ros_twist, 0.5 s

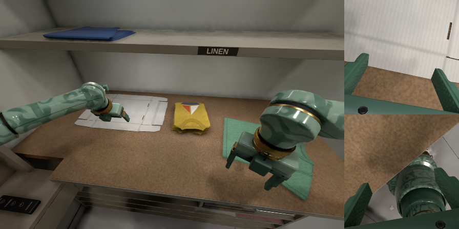R 379 -180 141, 0 0 -100, -50 -87 0, 90. L 632 314 75, 45 0 -89, 0 -100 -1, 91. Base. Head 6 40. Camera 185 8 501, 76 7 -65, 10 -100 0

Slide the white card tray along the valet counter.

right_twist: {linear: {x: 0.000, y: 0.000, z: 0.000}, angular: {x: 0.00, y: 0.00, z: 0.00}}
right_gripper: {position: 0.090}
left_twist: {linear: {x: 0.135, y: 0.046, z: -0.047}, angular: {x: -0.01, y: -0.01, z: 0.00}}
left_gripper: {position: 0.091}
cmd_vel: {linear: {x: 0.000, y: 0.000}, angular: {z: 0.000}}
head: {pan: 0.00, tilt: 0.00}
